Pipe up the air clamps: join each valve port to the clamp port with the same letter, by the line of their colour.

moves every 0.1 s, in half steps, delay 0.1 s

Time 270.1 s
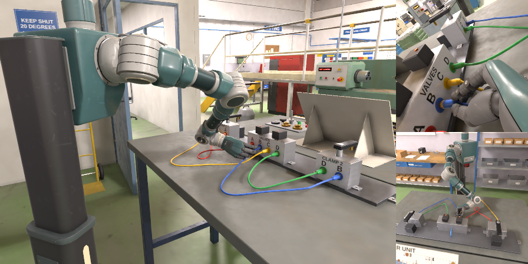C515 R559589513586539534537500407003t515534625i524551626m507553626r491540566l479539559e526519464

Rt501510497i499496498m499493497r499500498l500500499
Rr499500498l500501499
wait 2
R497496503499498504500
R496494505496498507500
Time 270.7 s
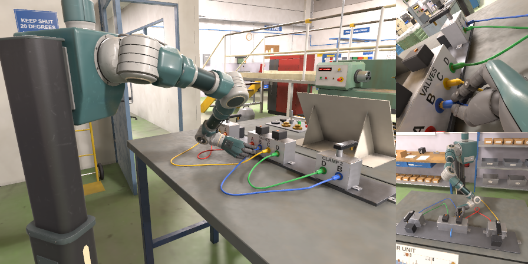C515 R559589513585539534537500407002t515534625i523549625m506552626r490540563l479540557e526519464

R498494506
R503496505
R505498505
R509498507
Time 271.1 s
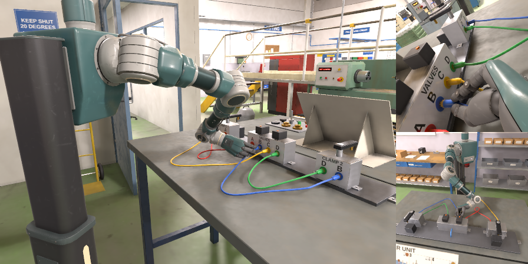C515 R559588514584543534538499407001t515534625i523549625m506552626r490540563l479540557e526518464

R510498507
R514498508
R516498509t501513496m499493497
R518500511t502514496i499496498m499492497
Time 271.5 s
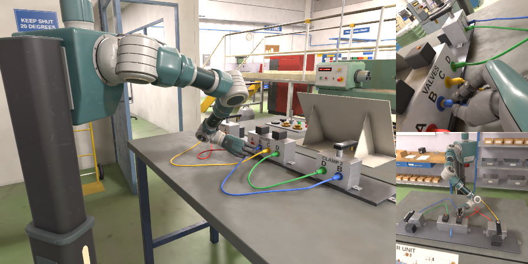C515 R560588514584543534538499407001t514534625i523549625m506551626r490540563l479540557e526519465

R520500512
R520500512t502516495i498495498m500491496r500501499l500500499
R523502513t502517495
R523502513t502519494i498494497m499490495
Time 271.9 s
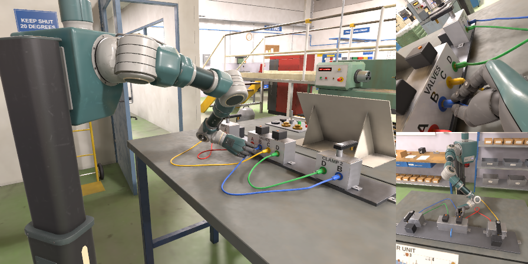C515 R560588514584543534538499407001t514534625i523548625m507551626r490541562l479540556e526519465

R523502515
Rt503521493i498493497m499489495r500500499
hold
Rt503523492i498492496m500488494
R521502512
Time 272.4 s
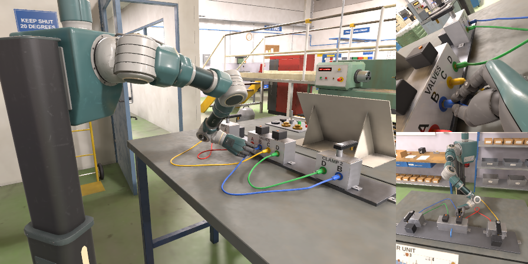C515 R561588514584543534538499408000t514534625i523548625m505551626r490541562l479540556e526519465

R512504508t504525491m501488494r500500499l500500499
R501506498t504520493i498497498m504490495
R491506495t504514496i499500500m504492497
R488506492500502500500t502510498i500501501m501493498r500500501l500500501
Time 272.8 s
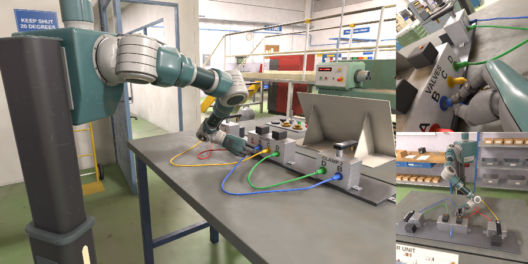C515 R560588515584542534538499408000t514535625i523545624m506552626r490541561l478540555e526518465

R489502495t501512497i499499500m499491497
Rt501513496i499498499m499490496
Rt501510497i499498499m499491496
R495502496
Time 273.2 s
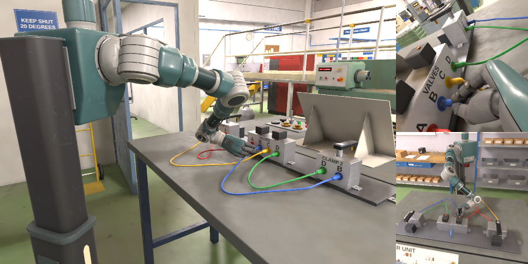C515 R560588514584542534537499407000t515535625i523546624m507552627r490541562l478540556e526519465

R496498499500500500500
hold
Rt501511497r500500501l501500501
hold
R496498499
hold
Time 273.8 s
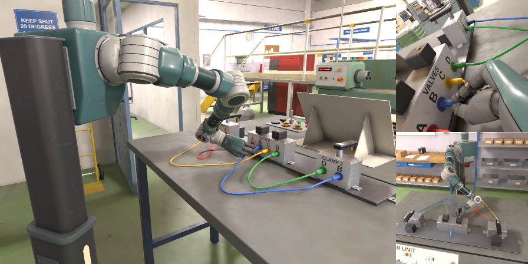C515 R560588514584542534537499407000t515535625i523545624m506552627r490541563l479540556e526518464

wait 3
R495500496t501509498i501502501m500494497r500500501l500500501
R493502496t501501498i503513503m500504498r500500502l500500502
R493504496t500493499i503518502m500514498
Rt500489500i500519501m499515498r500500502l500500502
Ri500515499
